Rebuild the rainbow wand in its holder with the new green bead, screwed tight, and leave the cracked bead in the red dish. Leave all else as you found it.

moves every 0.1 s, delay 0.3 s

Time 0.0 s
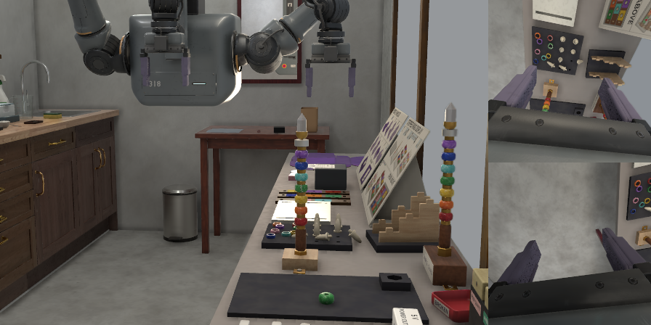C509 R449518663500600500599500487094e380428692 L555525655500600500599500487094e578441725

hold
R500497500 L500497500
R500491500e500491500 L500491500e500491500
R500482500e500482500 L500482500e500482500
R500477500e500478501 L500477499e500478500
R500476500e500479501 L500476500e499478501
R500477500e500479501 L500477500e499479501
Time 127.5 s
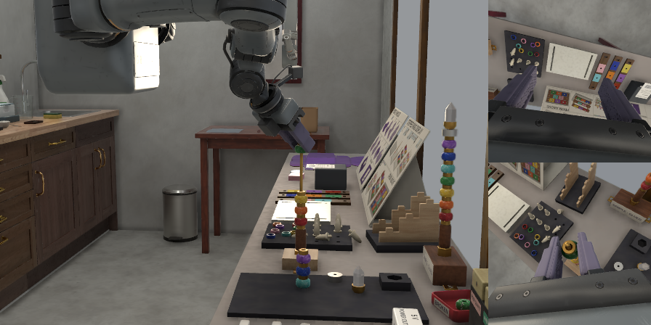C509 R533550589556570545563500423026e506480484 L510509696500600500507500600094e438425716

R500525499
R500523499
R499518499
R500513500500500500516
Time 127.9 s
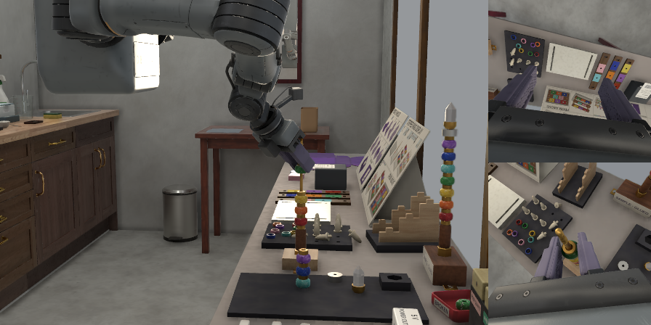C509 R533561589555570545563500423026e505489483 L510509696500600500507500600094e438425716

R500507500
hold
hold
hold
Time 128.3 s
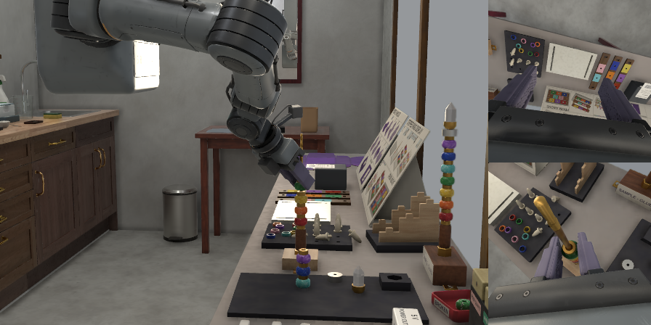C509 R533569589555570545563500423026e503494482 L510509696500600500507500600094e438425716

hold
hold
hold
R496500497
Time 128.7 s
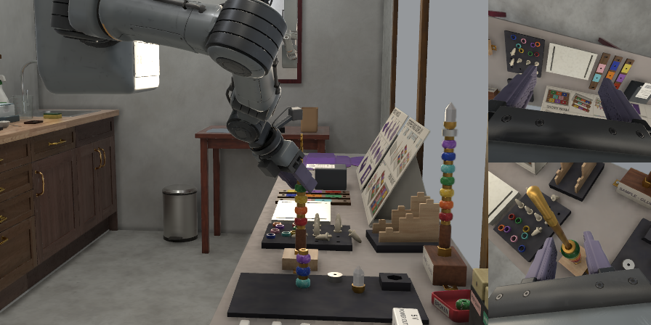C509 R533570589555570545563500423042e503495482 L510509696500600500507500600094e438425716

R491500493
R484500486
R478501480e485498479
R479504470
R485506461
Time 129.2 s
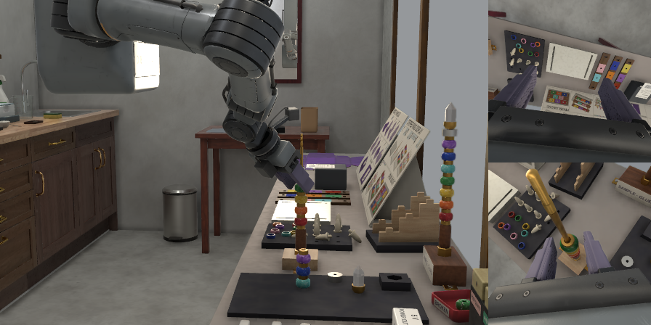C509 R531570586556570545563500423042e502495480 L510509696500600500507500600094e438425716

R492510456
R498514455
R501520456e454505470
R501526458e459508478
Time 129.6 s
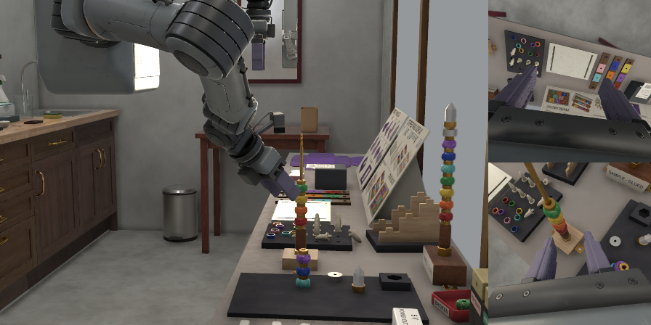C509 R523572572555570545563500423042e491494467 L510509696500600500507500600094e438425716

R501532464e468511486
R501536469e477514493
R500535476
R500531483
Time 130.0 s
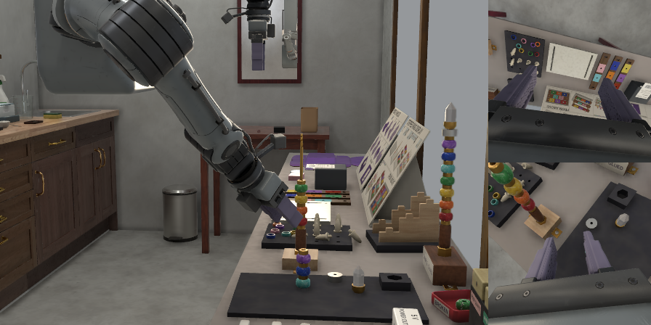C509 R523582552555570545563500423042e472496454 L510509696500600500507500600094e438425716

R501523490
R500514495
R500506498
hold
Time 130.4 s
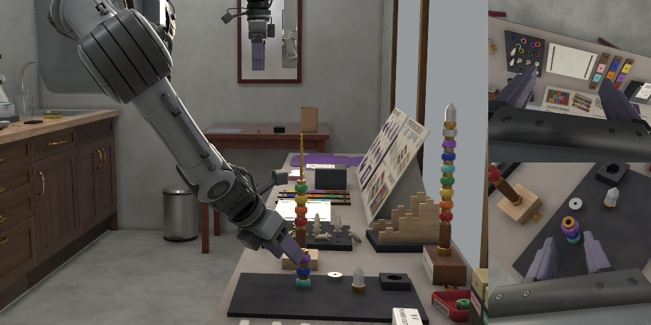C509 R523596543555570545563500423042e465501452 L510509696500600500507500600094e438425716

R500500500
hold
R500501501
R502503502
R505506505
R510511509
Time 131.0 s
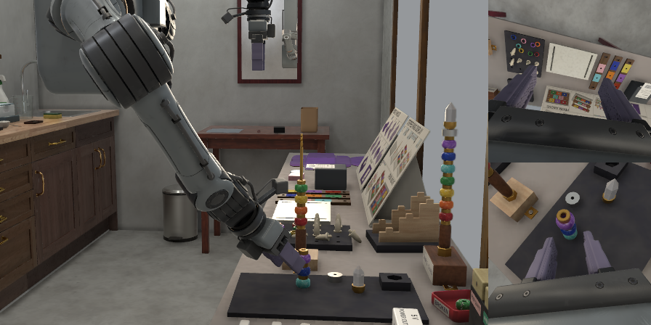C509 R523599542555570545563500423042e465503453 L510509696500600500507500600094e438425716

R513516511500501500500
R513516511
R511514509
R508510506
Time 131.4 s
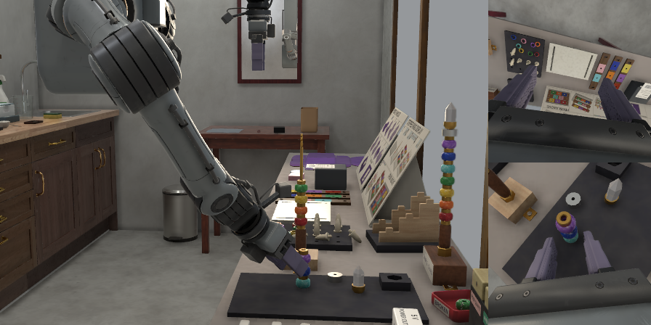C509 R526602544555570545563500423042e469506455 L510509696500600500507500600094e438425716

R506507505
hold
hold
R500500499500500500460
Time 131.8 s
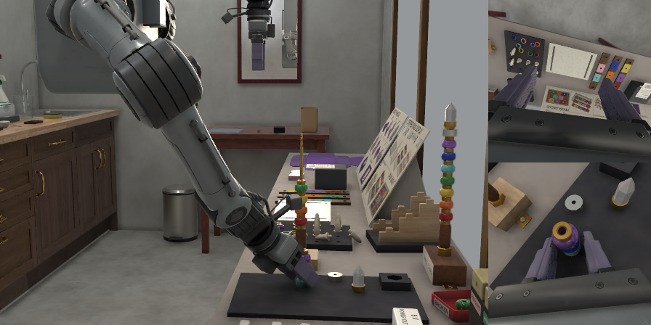C509 R531608548556570545563500422042e474511460 L510509696500600500507500600094e438425716

R500500500500500500460
R500500500500500500460
hold
R500500500500500500465
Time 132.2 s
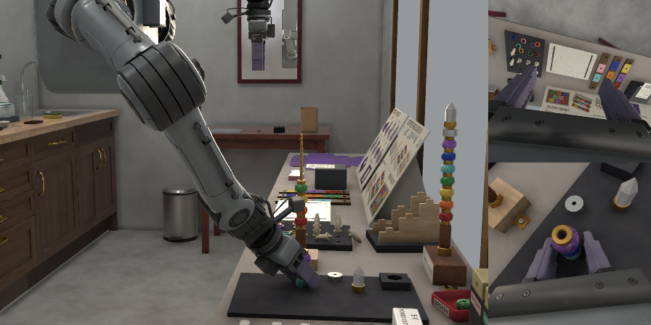C509 R531609549556570545563500422042e475511461 L510509696500600500507500600094e438425716

hold
hold
hold
R500495500502500499500
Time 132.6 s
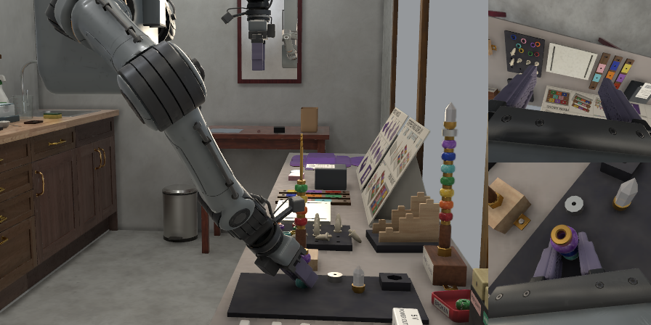C509 R532609549556570545563500422027e475511461 L510509696500600500507500600094e438425716

R500489500504500499500
R500482501503500499500
R501476503502500499500
R501474505e499486494
R500474507
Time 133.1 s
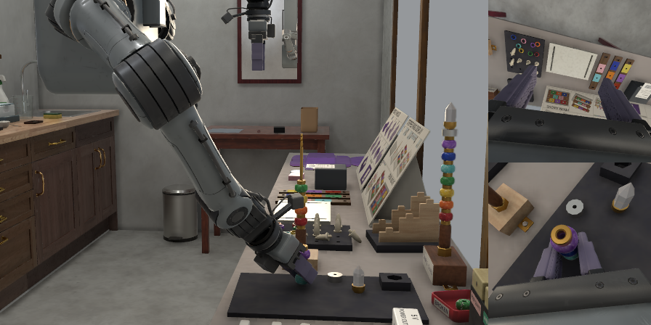C509 R531606549556568547563502422027e474510460 L510509696500600500507500600094e438425716

R501475509
R501475510
R501475511
R501475512
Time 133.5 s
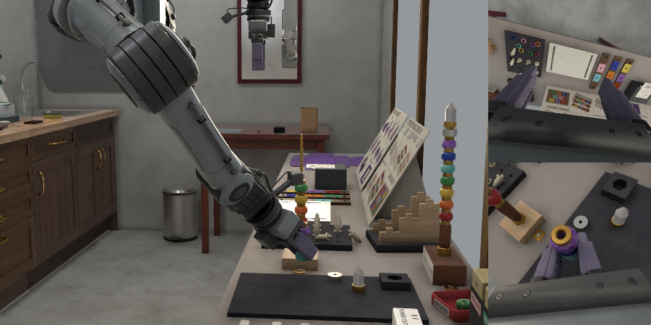C509 R531594552557567548563503422027e473505457 L510508696500600500507500600094e438425716

R501475512
R501475512
R501475512e508490502
R500475512e510488503
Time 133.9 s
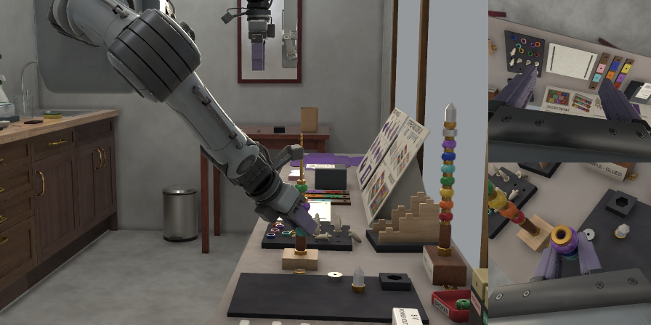C509 R532583557557567548563502422027e474501457 L510509696500600500507500600094e438425716

R500475512
R501475512
R502475512
R501475512
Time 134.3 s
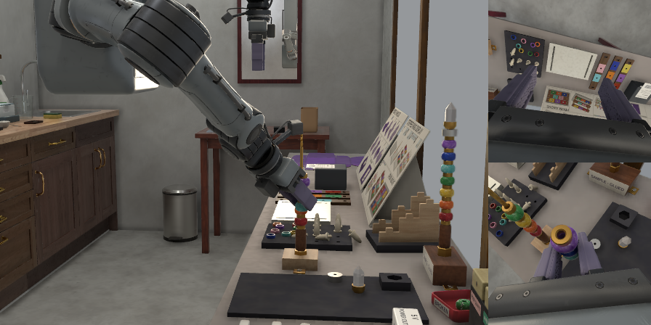C509 R532572562557567548563502422027e477497457 L510509696500600500507500600094e438425716

R501475513
R501475513
R501475512
R501475512e516481510
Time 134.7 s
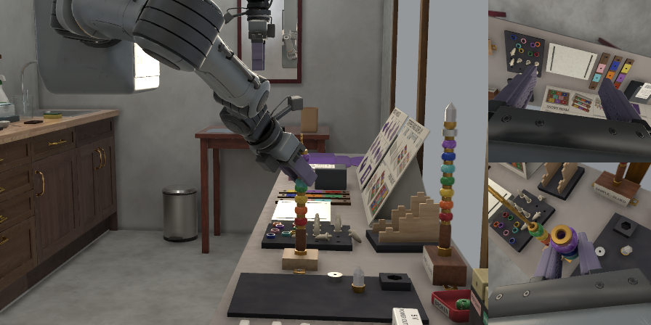C509 R532561567557567548563503422027e481492459 L510509696500600500507500600094e438425716

R501475513e517479513
R501474514e517480514
R500475514e516481516
R501475515e517478518
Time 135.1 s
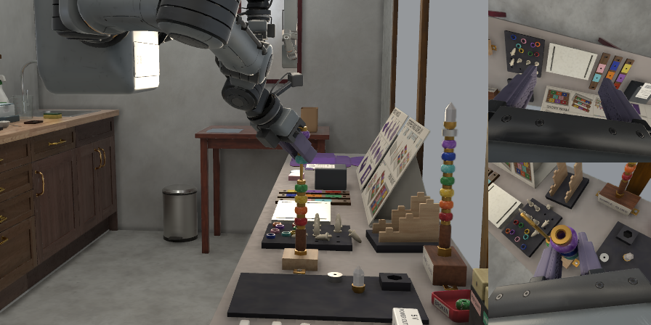C509 R533550573557567548563503422027e488485463 L510508696500600500507500600094e438425716

R501476518499500501500e520473524
R502477521498500501500
R502486521497500501500
R501496519496500501500
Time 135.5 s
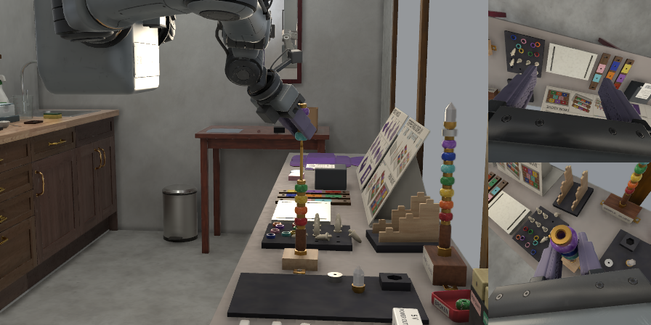C509 R533538580557567548563503422027e495476470 L509509696500600500507500600094e438425716

R500504513
R500507506
R500506501
hold
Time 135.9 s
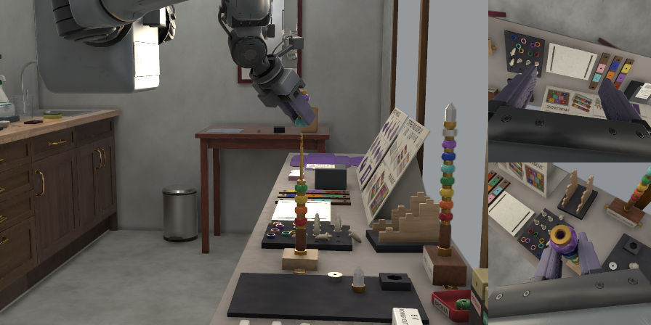C509 R533534588556570545563500422027e505467484 L510509696500600500507500600094e438425716

hold
hold
R499504500
R499508499
R500510499
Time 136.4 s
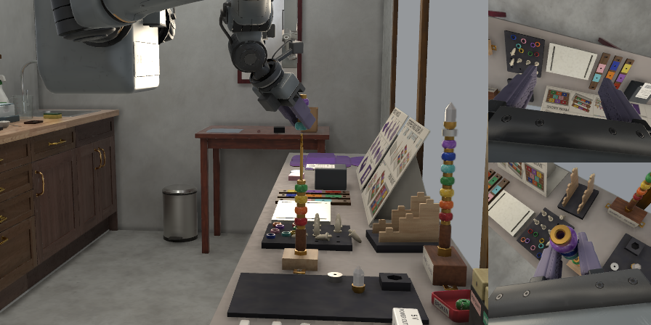C509 R533536589556570545563500422027e506468486 L510509696500600500507500600094e438425716

R500512499
R500514500
R500516500
R500517500
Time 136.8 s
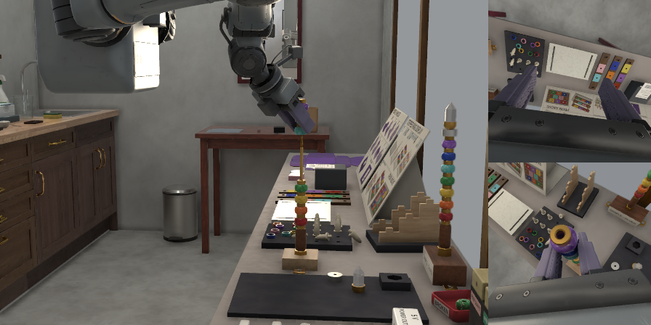C509 R533539589556570545563500422027e506471485 L510509696500600500507500600094e438425716

R500517500e500512498
R500517500e499512498
R500517499e499513497
R499517499e498515497
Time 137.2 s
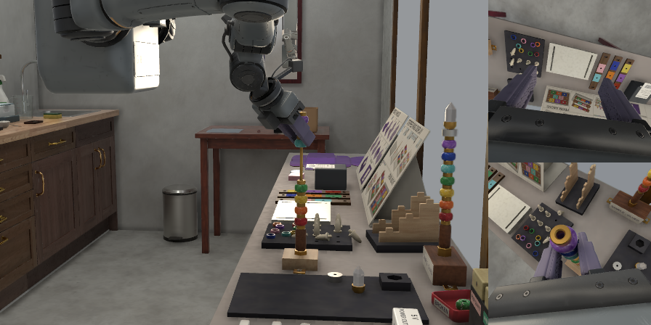C509 R533546589556570545563500422027e506477485 L510509696500600500507500600094e438425716

R500517500e499513498
R500518500e499513497
R500519500e498515497
R500517500e498513498
